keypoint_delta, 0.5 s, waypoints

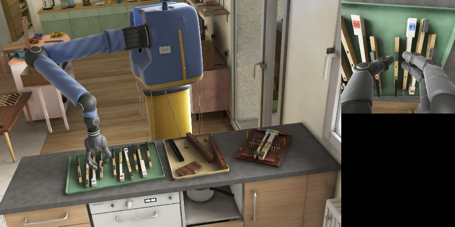R -462 1065 1566, -3 100 -1, -99 -3 -16, 19, tips 0 -21 176, 15 20 178, -15 20 178. Base. Camera 1131, -4 45 89, 100 8 0

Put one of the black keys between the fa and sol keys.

R504524501505501501496501498t500499500i500500500m500500500 B500500500
